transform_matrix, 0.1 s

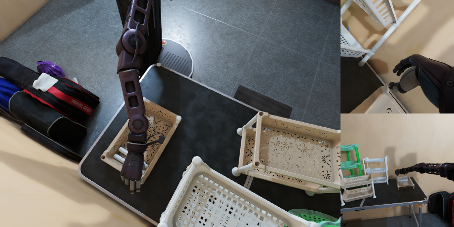R 402 -816 785, 21 -51 -83, 32 -77 55, 25, tips 12 20 104, 20 58 105, 5 58 105, -8 34 56, -18 33 50. Camera 506 -802 1475, -18 35 -92, 88 48 1
matrix: 0.924 0.321 0.210 0.402 0.383 -0.770 -0.511 -0.816 -0.003 0.552 -0.834 0.785; gripper: 0.025; thumb: 0.012 0.020 0.104; index: 0.020 0.058 0.105; middle: 0.005 0.058 0.105; ring: -0.008 0.034 0.056; little: -0.018 0.033 0.050

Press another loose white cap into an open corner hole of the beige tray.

matrix: 0.924 0.320 0.210 0.402 0.383 -0.767 -0.515 -0.816 -0.004 0.556 -0.831 0.785; thumb: 0.012 0.021 0.105; middle: 0.005 0.058 0.106; little: -0.017 0.033 0.050
